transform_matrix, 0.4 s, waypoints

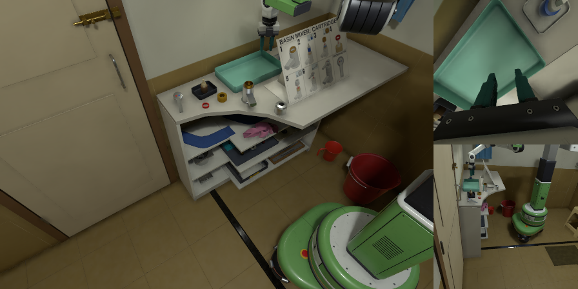R 840 -196 931, -2 2 -100, -58 -82 0, 36. Base. Camera 6 673 1587, 54 -35 -77, -58 -81 -4
matrix: 0.818 -0.575 -0.018 0.840 -0.575 -0.818 0.018 -0.196 -0.025 -0.004 -1.000 0.931; gripper: 0.036
base: 0.000 0.000 0.000

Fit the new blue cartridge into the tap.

matrix: 0.258 -0.966 -0.005 0.848 -0.966 -0.258 0.013 -0.271 -0.014 0.002 -1.000 0.931
